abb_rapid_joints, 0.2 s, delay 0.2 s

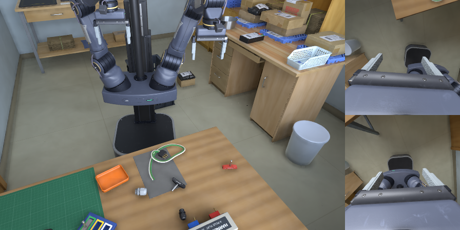R joints -48 21 -9 57 -13 115 35, 369 -64 339, 0 0 -100, 0 -100 0, 110. L joints -5 15 -1 55 -21 110 -3, 440 324 293, 0 0 -100, 0 -100 0, 110. Torso joints 329. Base. Camera 1326 105 697, -78 6 -63, 8 100 1
T_ROB_R: MoveAbsJ [-48.5,20.7,-9.3,56.6,-13.4,115.3,34.9], vmax, fine, tool0;
T_ROB_R: g_MoveTo 110.0;
T_ROB_L: MoveAbsJ [-4.5,15.2,-0.5,54.9,-21.2,110.0,-3.3], vmax, fine, tool0;
T_ROB_L: g_MoveTo 110.0;
Set_torso [329.3];
Set_base [0.0,0.0,0.0];

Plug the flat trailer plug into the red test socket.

T_ROB_R: MoveAbsJ [-48.4,20.8,-9.3,56.5,-13.4,115.3,34.9], vmax, fine, tool0;
T_ROB_L: MoveAbsJ [-4.5,15.4,-0.5,54.8,-21.2,110.0,-3.3], vmax, fine, tool0;
Set_base [69.0,7.3,-2.2];
